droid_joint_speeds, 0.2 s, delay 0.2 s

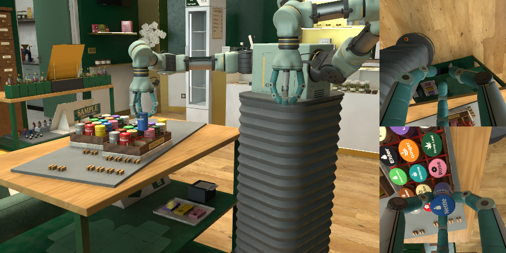R joints 86 45 -74 86 -140 129 98, 551 -307 182, 0 0 -100, 26 97 0, 38, tips 0 -27 146, 23 14 146, -23 14 146. L joints 139 49 -125 118 149 -98 -60, 398 255 291, 0 0 -100, 85 53 0, 26, tips 0 21 147, 18 -10 147, -18 -11 147. Torso joints 396. Base. Camera 1311 911 470, -62 -75 -23, -77 64 0

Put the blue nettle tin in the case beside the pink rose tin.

[-0.21, 0.02, 0.06, 0.03, -0.02, -0.17, 0.09, 0.84, 0.000, 0.000, 0.000, 0.000, 0.000, 0.000, 0.000, 0.000, 0.000, 0.00, 0.00, 0.00, 0.00, 0.00, 0.00, 0.00, 0.82, 0.000, 0.000, 0.000, 0.000, 0.000, 0.000, 0.000, 0.000, 0.000, 0.000, 0.000, 0.000, 0.00]
